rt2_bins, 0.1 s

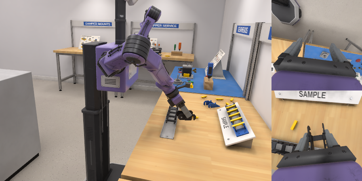R 461 -149 90, 59 18 -79, 29 -96 0, 55. L 78 613 305, 0 0 -100, 0 100 0, 94. Base. Camera 425 -1237 537, -21 93 -30, 97 22 2

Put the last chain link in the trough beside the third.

0 125 128 128 128 128 144 133 128 128 128 128 128 128 0 128 128 128
